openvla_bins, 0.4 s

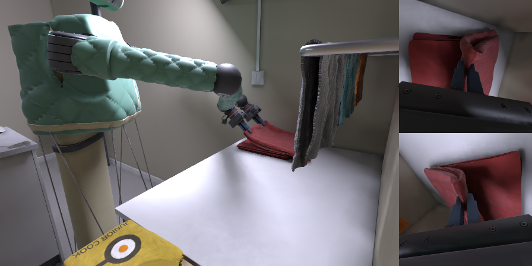R 284 -8 1283, 65 75 -11, -45 49 75, 8. L 401 -53 1417, 66 75 -11, 44 -50 -75, 7. Base. Camera 1285, -4 -96 -29

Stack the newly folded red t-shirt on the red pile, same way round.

109 148 151 125 131 126 10 109 148 152 125 131 125 11 128 128 128
